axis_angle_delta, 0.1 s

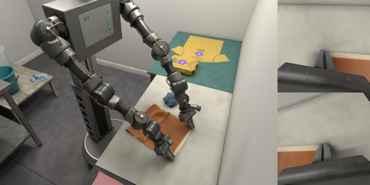R 699 -118 818, 59 11 -80, 16 -99 -1, 4. L 695 131 818, 50 -6 -86, -11 -99 1, 6. Base. Camera 913 -632 1772, -48 57 -67, 79 62 -3

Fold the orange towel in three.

right position: 0.0 -0.2 -0.5; rotation: -0.56 0.78 -0.28 0.7; gripper: 0.5
left position: 0.0 0.2 -0.5; rotation: 0.69 0.72 0.04 0.7; gripper: 0.7
base: 0.0 0.0 0.0
